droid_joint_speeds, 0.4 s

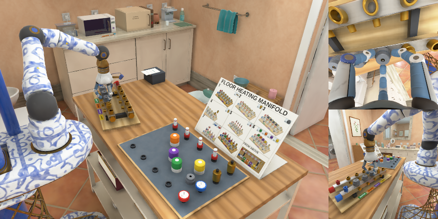R joints -86 54 -69 106 58 64 139, 413 279 104, -1 1 -100, -82 -58 0, 44, tips 0 -30 147, 26 15 146, -26 14 146. Torso joints 593. Base. Camera -25 -960 801, 47 71 -52, 84 -55 1

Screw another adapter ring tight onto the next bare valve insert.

[0.16, -0.28, 0.34, 0.00, -0.34, -0.25, -1.83, 0.69, 0.000, 0.000, 0.000, 0.000, 0.000, 0.000, 0.000, 0.000, 0.000, 0.000, 0.000, 0.000, 0.000]
